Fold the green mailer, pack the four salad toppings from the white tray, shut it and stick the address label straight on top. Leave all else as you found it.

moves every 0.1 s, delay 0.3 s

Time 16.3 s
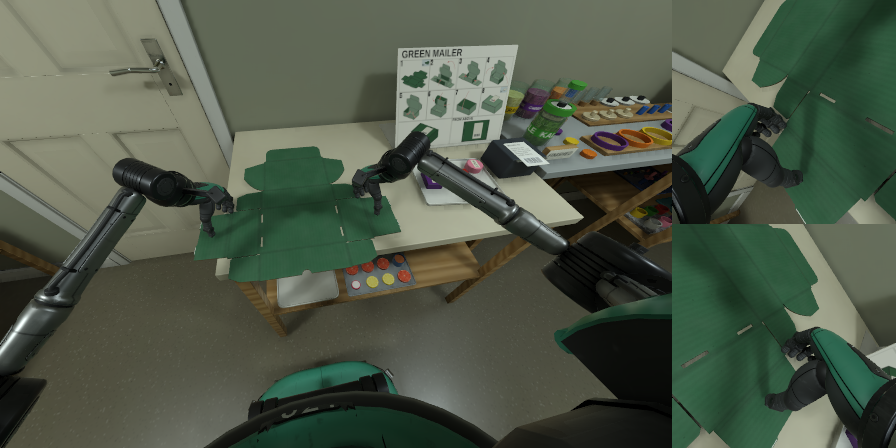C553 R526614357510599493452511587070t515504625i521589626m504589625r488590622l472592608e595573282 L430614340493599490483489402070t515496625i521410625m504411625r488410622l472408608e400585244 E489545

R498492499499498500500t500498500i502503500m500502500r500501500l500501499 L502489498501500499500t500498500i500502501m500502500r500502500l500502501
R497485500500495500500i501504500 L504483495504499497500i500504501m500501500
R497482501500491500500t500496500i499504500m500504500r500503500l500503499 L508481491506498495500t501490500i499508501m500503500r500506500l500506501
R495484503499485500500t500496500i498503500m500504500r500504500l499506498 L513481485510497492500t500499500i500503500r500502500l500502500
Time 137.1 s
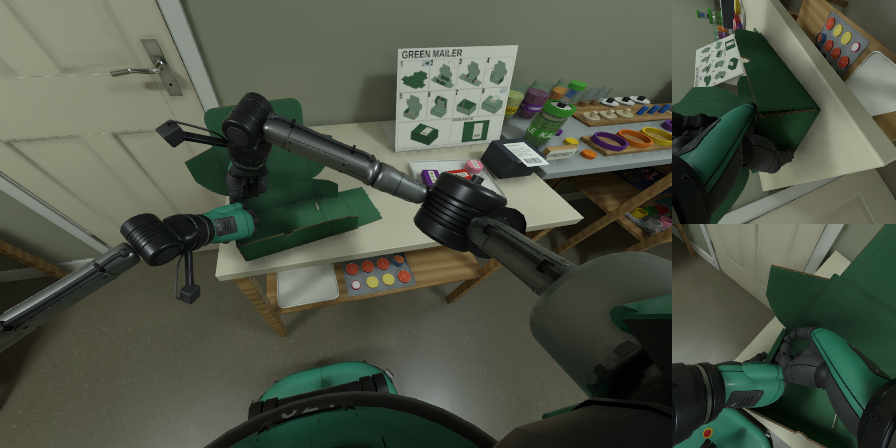C553 R452595332489591461463532587000t532574599i525610621m505540564r490538559l478537555e546563303 L445613333472576559407493465006t514463624i521442625m504442625r487443622l473439609e383571231 E489545

R500508499
R501510498
R502510498
R503513497
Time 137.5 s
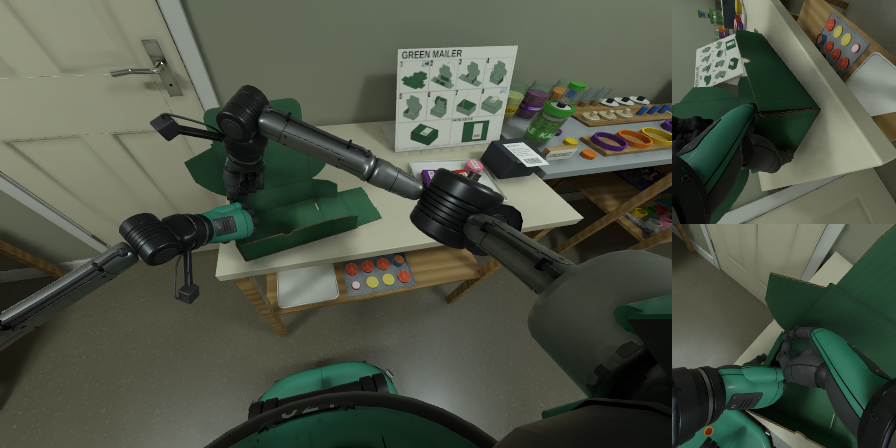C553 R452595333489591460463533587000t532577596i529610621m505540564r490538559l478537555e545563303 L445613333473576559407493465006t513463624i521442625m504442625r487443622l473439609e383570231 E489545

R503516497
R502518497
R502518498
R502517498i496498501
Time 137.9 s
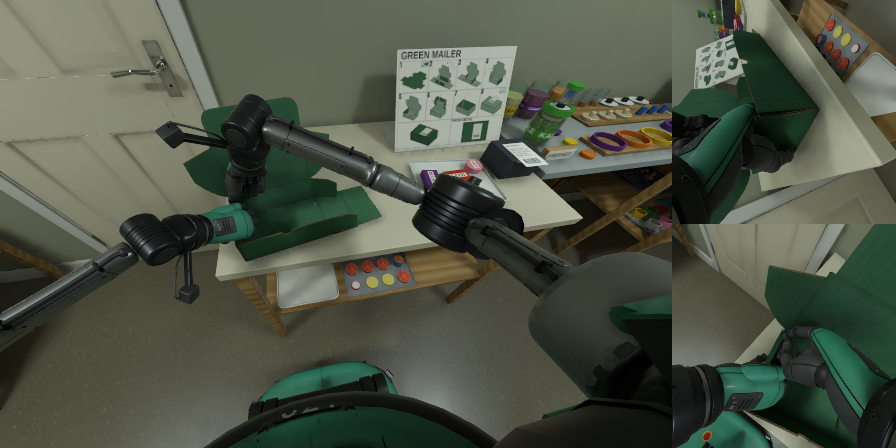C553 R452596333488592463462530587000t532578595i531610621m505540564r490538559l478537555e546564303 L444613333472576559407493465006t513463625i521442625m504442625r487443622l473439609e383571232 E489545

Ri492498502
R502514499
Ri499500500
hold
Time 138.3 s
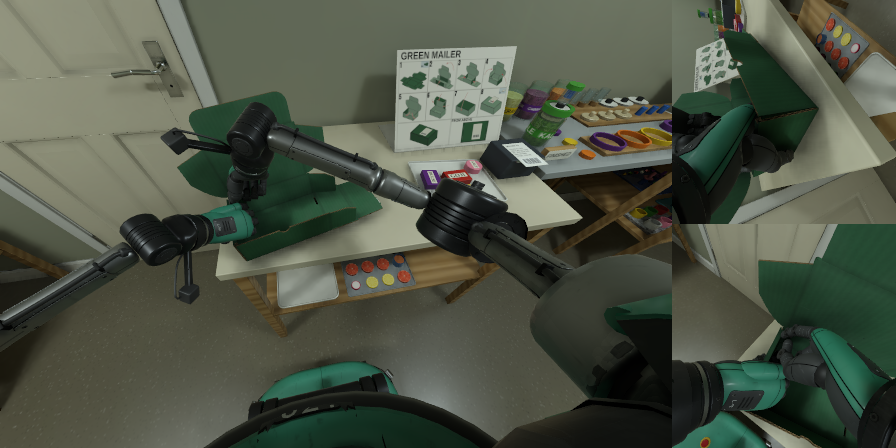C553 R452597332486592465462528588000t532578595i534611620m505540564r490538559l478537555e547566303 L444614333472576559407493465006t513463625i520442625m504443625r487444621l473439609e383571232 E489545

Rt500498502i502500499
Rt500497502
R501500498
R502495499
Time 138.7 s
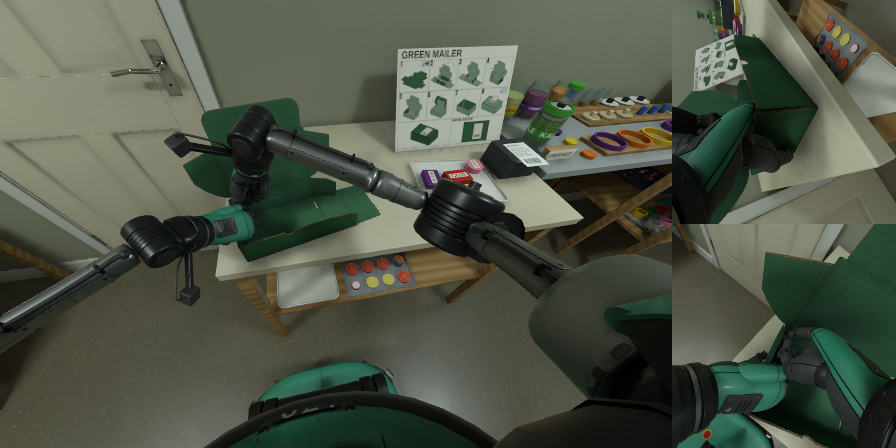C553 R453600332489591461463533587000t533580593i528610621m505540564r490538559l478537555e546565302 L445614332472576559407493465005t513463625i520442625m504443625r487444622l473439609e383571231 E489545

R504487499t500497503
R506478500
R512471503501499501500
R518469505501498502500t500500501e517489507
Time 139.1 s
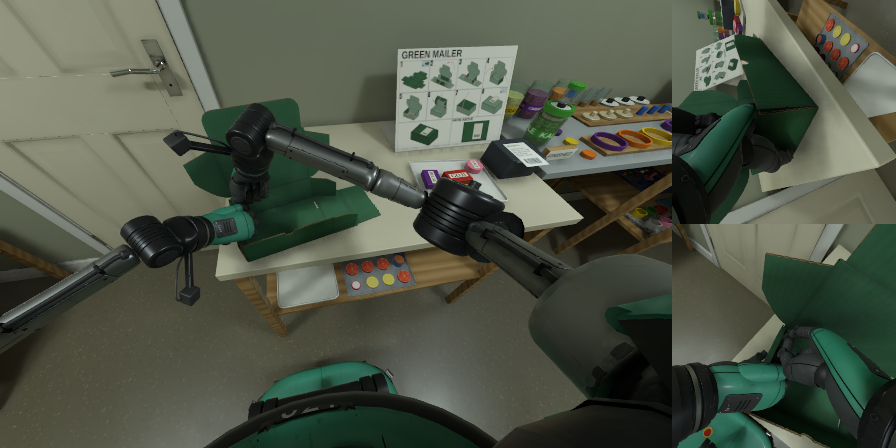C553 R453599332489591460463533587000t533579593i529609621m505540564r490538559l478537555e546565302 L445614332472576559407493465006t513463625i520442625m504443625r487444622l473439609e383571231 E489545

R527474507503496504500t500501499
R533482509506493506500
R539492510509489509500
R542500510511487512500 Lt500492497
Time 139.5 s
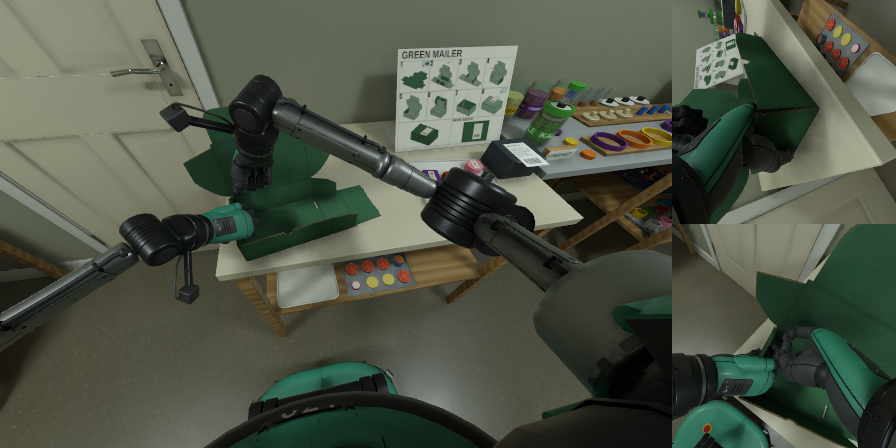C553 R458588333489591461461532586000t533576596i529609621m505540564r490538559l478537555e550561304 L445613333473576559407493465006t513463625i521442625m504443625r487443622l473439609e383570231 E489545

R544505510512485514500t500501500
R544508511513484515500
R544509511513483515500
R543510510513484515500
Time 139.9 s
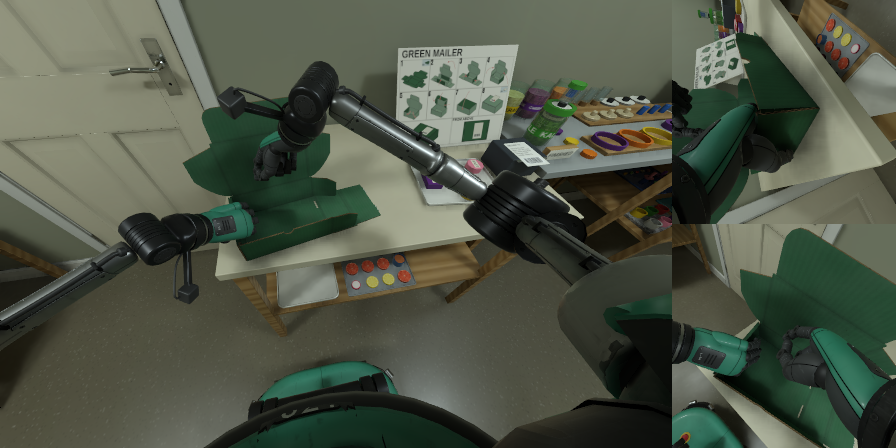C553 R473584336482594471446515583000t533577595i529609621m505540564r490538559l478537555e570564301 L445613332473576559407493465005t513463624i521442625m504443625r487443622l473439609e383570231 E489545

R539508510512486513500 Lm500504498r500500501
R533507508510488511500
R524505506507491508500
R515504504505494505500 Lm501503499r500503499
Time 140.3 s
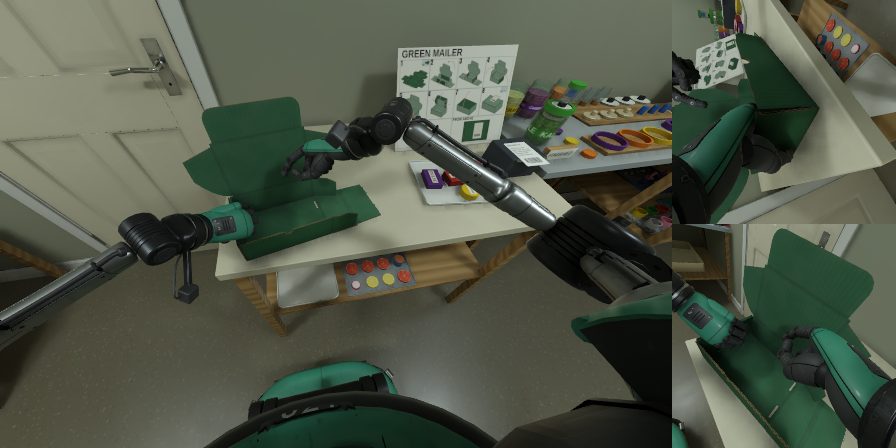C553 R492587341465593485427483566000t533578595i529609621m505540564r490538559l478537555e596568285 L445613332473576559407494465006t513463624i521442625m504443625r487443622l473439609e383570231 E489545

R507502502e505497496
hold
hold
hold
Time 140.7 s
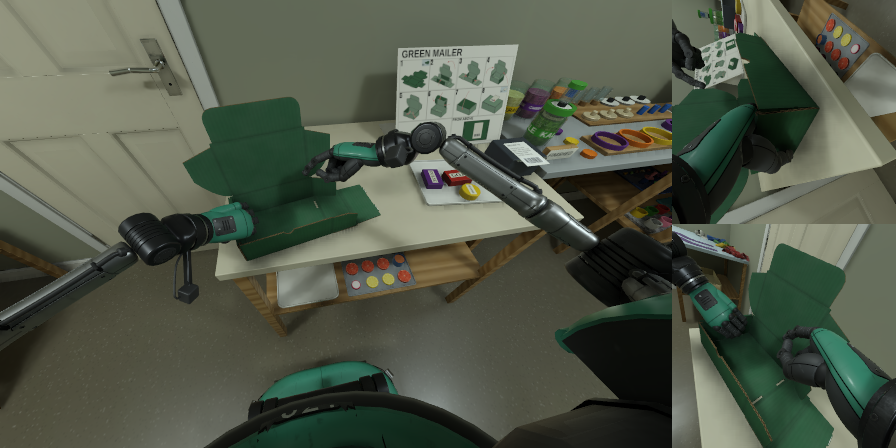C553 R501589344458590490423470556000t533578595i529609621m505540564r490538559l478537555e600569280 L445613332473576559407493465005t513463624i521442625m504443625r487443623l473439609e383570231 E489545

R499501493
R499503483499501498500
R498505470498503496500
R497506460498504495500
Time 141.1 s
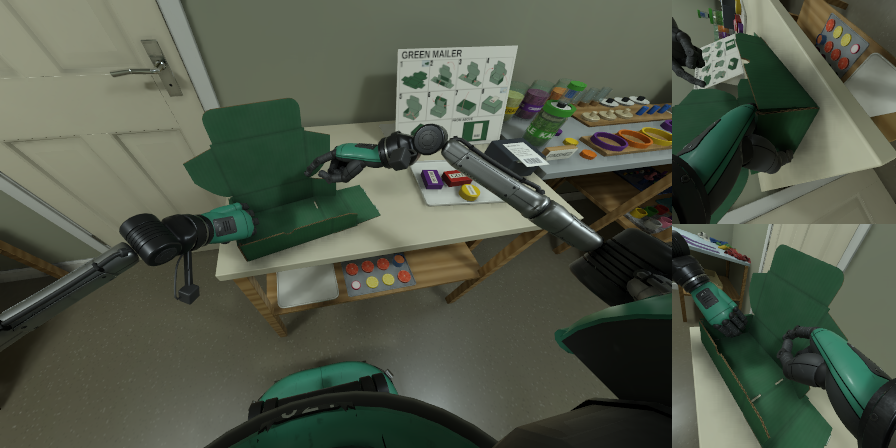C553 R501589344458590490422469555000t533578595i529609621m505540564r490538559l478537555e601568280 L445613333473576559407493465006t513463624i521442625m505443625r487444622l473439609e383570231 E489545

R496507453497504495500 Lm500503498r500501500
R496509451497504494500
R495513456497504495500
R492517463498503496500
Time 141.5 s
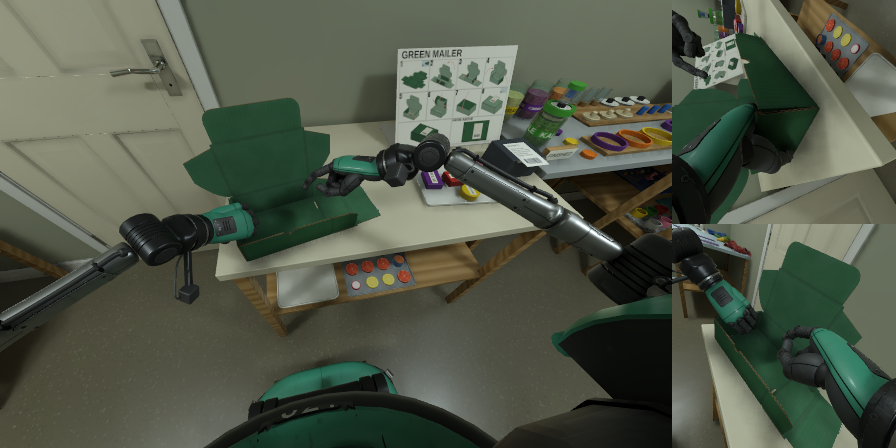C553 R501591333461592490423474558000t533578595i529609621m505540564r490538559l478537555e606566276 L445613333473576559407493465006t513463624i521442625m505443625r487444622l473439609e383570231 E489545

R490522474
R488526484
R487523494
R488517500
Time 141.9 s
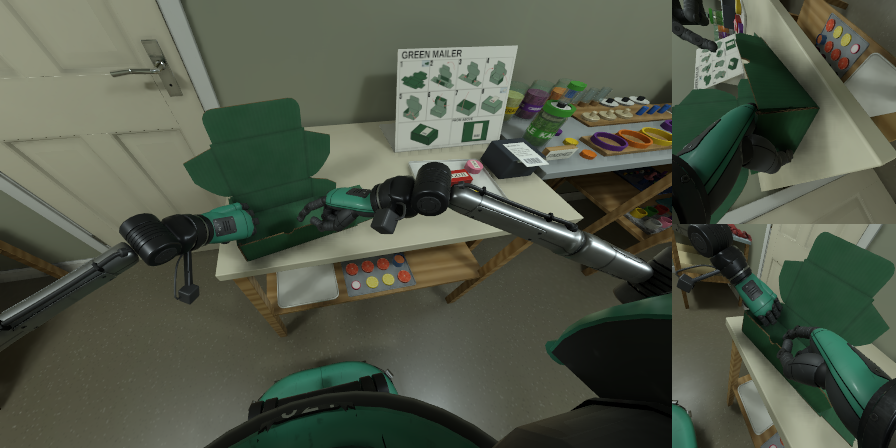C553 R498597315467594488425482563000t533578595i529609621m505540564r490538559l478537555e609566271 L445613333473576559407493465005t513463624i521442625m505443625r487444623l473439609e383570231 E489545

R491509506
R494504508
R497501507
R498500504
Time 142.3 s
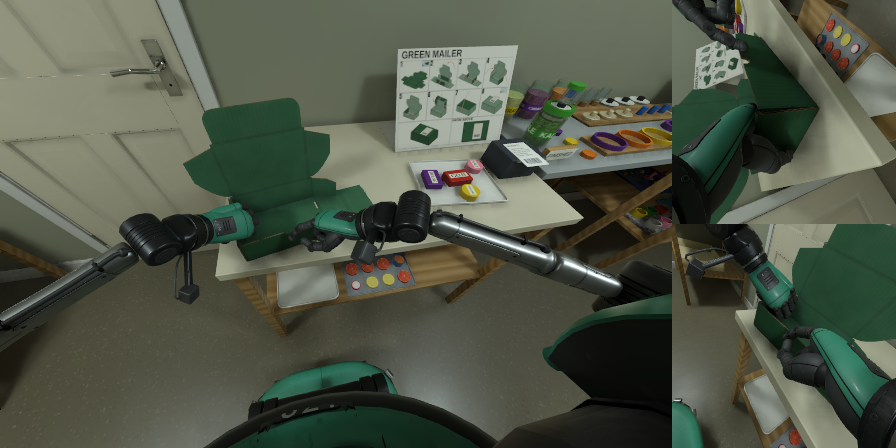C553 R493606311468594488425483563000t533578595i529609621m505540564r490538559l478537555e605573270 L445613333473576559407493465005t513463624i521442625m505443625r487444623l473439609e383570231 E489545

Ri500499501
R500500501
Ri500501500
Ri500502500
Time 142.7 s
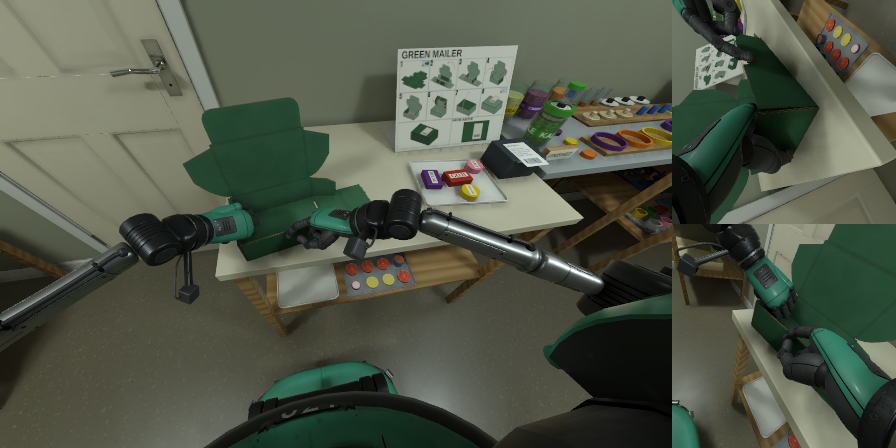C553 R491608313468594488425483563000t533578595i529609621m505540564r490538559l478537555e603574272 L445613333473576559407493465006t513463624i521442625m505443625r487444623l473439609e383570231 E489545

Ri499503499
L500500500
Ri500503499 L500502500
R500499501i500502499
R499499502 L501502499
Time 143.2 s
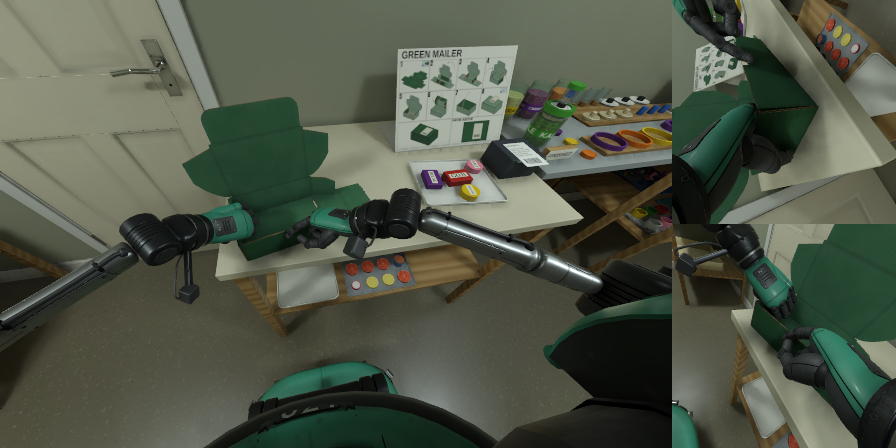C553 R491608314468594488425483563000t533578595i529609622m505540564r490538559l478537555e603574272 L445613333473576558407493465006t513463624i521442625m505443625r487444623l473439609e383570231 E489545

Ri500502499 L500502499
R499500502i500502499 L500503499
L500506499
R499500501 L500509499
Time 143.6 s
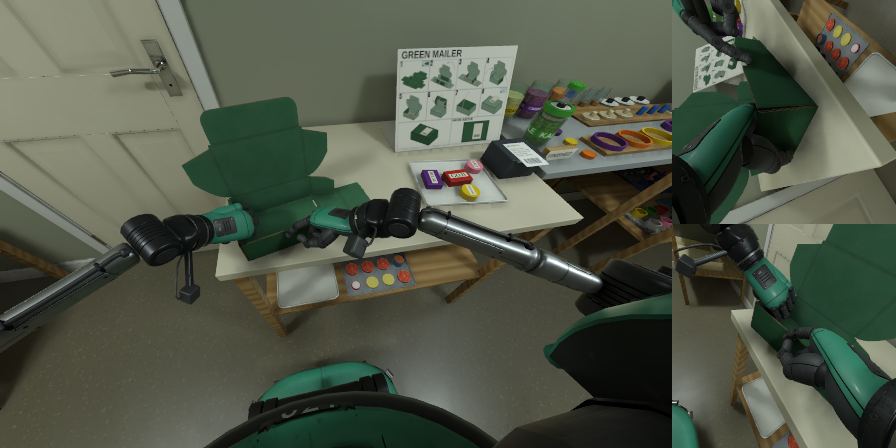C553 R491608314468594488425483563000t533578595i528609622m505540564r490538559l478537555e603574272 L445614333472576559407493465006t513463624i520442625m505443624r487444622l473439609e383571231 E489545

Ri500503499 L500511499t502491498m500502500r501503499
L500512499
L499512499t504490497i500502499
hold
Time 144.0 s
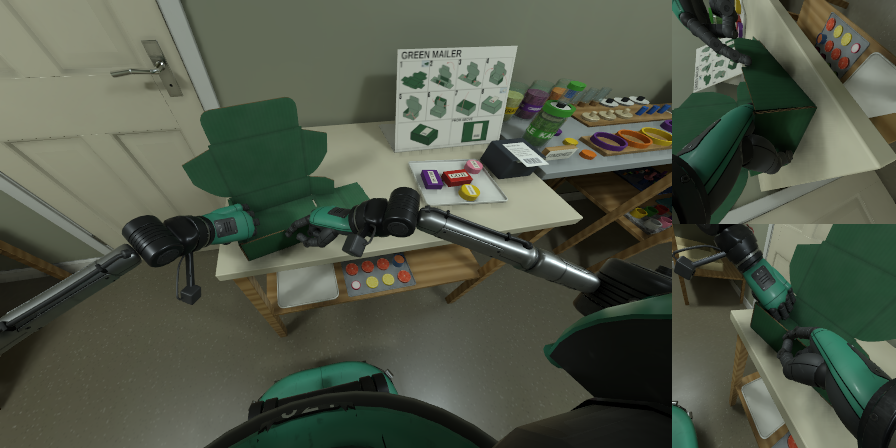C553 R491608315468594488425482563000t533578595i529609622m505540564r490538559l478537555e602575273 L445614333473576559407494465005t512464624i520443624m505443624r487444622l473439609e383571232 E489545

hold
L499511499t502495499i500501500m500501500
L499509499499498500500t500500501i500501500m500501500r499500500
L500505499499496499500t500501500i500499500m500499500r500499500l500499500
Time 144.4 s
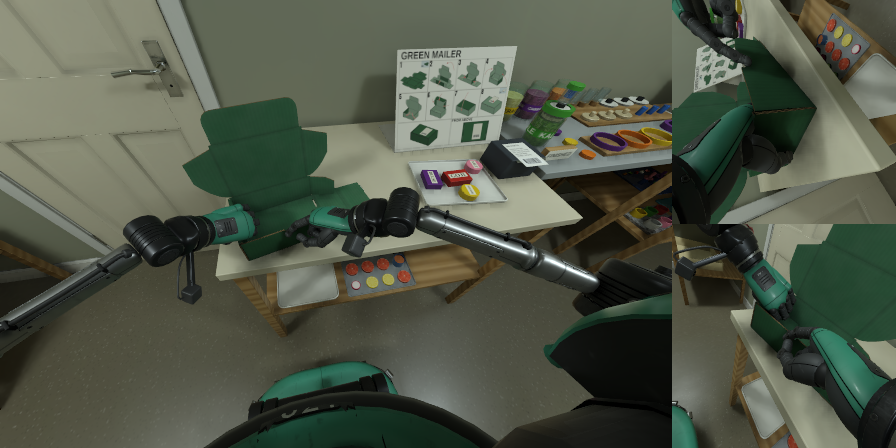C553 R491608315468594488425482563000t533578595i529610621m505540564r490538559l478537555e602575273 L445615333473577559407494465006t512464624i520443624m505444625r488446622l473439609e383571232 E489545

L500500498499495498500t500501500i500498500m500498500r500498500l500498500
L502493495500495497500t500502500i500496501m500497500r500497500l500497500
L504484492501495496500t500502500i500496501m500497500r500497500l500496500
L506476488502497495500t500503499i500496500m500496500r500496500
Ri500499500 L507474485503499495500t504493499i501500501m499502500r500504499l500502500
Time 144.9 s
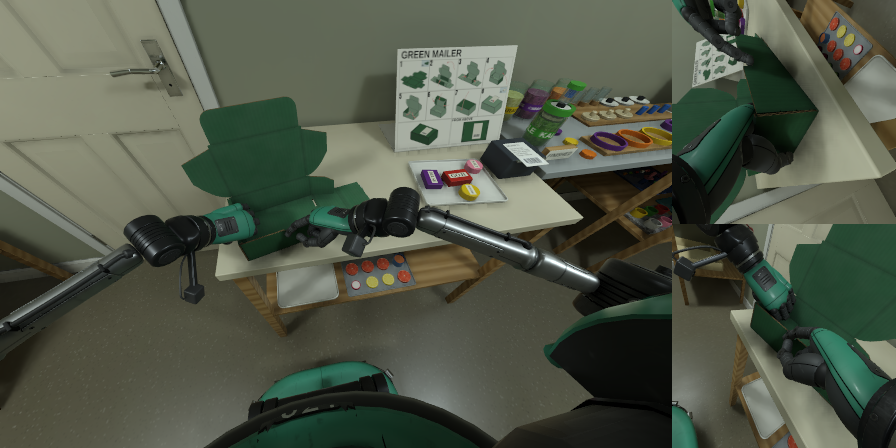C553 R491608315468594488425482563000t533578595i529610621m505540564r490538559l478537555e602575273 L445615332472578556408496460008t511466625i520443624m505443625r487444622l473438609e384572231 E489545

L506477485503500495500t504492500i501502501m499504501r500506499l500504500
L505482488502500496500t503494500i501502501m500504500l500504500
L503488493t501500500i501505500m500505500r501500499l500504500
L501494497500500499500i500505500m500500499l500504500
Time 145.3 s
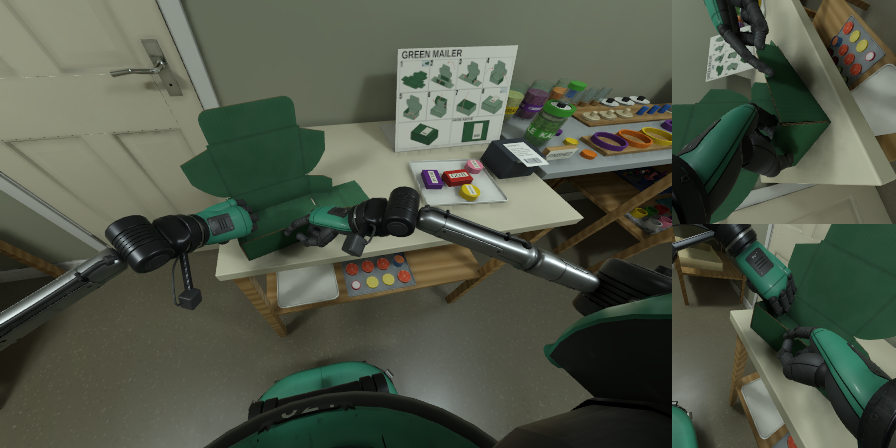C553 R491607315468594488425482563000t533578595i529611621m505540564r490538559l478537555e602575273 L447606328475579556410503456013t512468624i520438625m504440625r487442622l473435609e382569228 E489545

Lt500493498i500503499m500501499r500501500l500507500
L500499500t500487496i500503498m500502498r499500500
Lt501483495i500504498m500503499r500501500
Lt500486496i500506498r500501499
